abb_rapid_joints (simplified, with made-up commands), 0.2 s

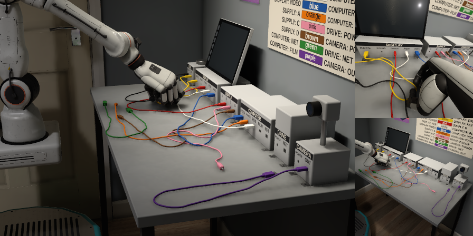R joints 13 -6 130 11 19 9, 582 -59 801, 18 32 -93, 83 -55 -3, 6, tips 24 47 154, 25 87 157, 9 62 105, -14 57 94, -30 55 84. Torso joints 290. Base. Camera 189 -1816 1327, 23 92 -31, 97 -24 -1
MoveAbsJ [13.4,-6.4,130.1,11.0,19.1,9.2], v10, fine, tool0;
g_MoveTo 6.4;
Set_thumb [24.3,46.7,154.4];
Set_index [25.4,87.1,156.7];
Set_middle [9.0,61.6,105.3];
Set_ring [-14.3,57.0,93.9];
Set_little [-30.1,55.4,84.5];
Set_torso [289.5];
Set_base [0.0,0.0,0.0];

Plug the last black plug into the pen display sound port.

MoveAbsJ [13.4,-8.4,128.1,6.8,23.6,11.3], v150, fine, tool0;
g_MoveTo 6.8;
Set_thumb [24.6,46.5,154.6];
Set_index [25.1,87.1,156.6];
Set_middle [9.0,61.8,105.3];
Set_ring [-14.4,57.0,93.8];
Set_little [-29.6,55.5,84.4];
Set_base [0.0,-0.2,0.0];
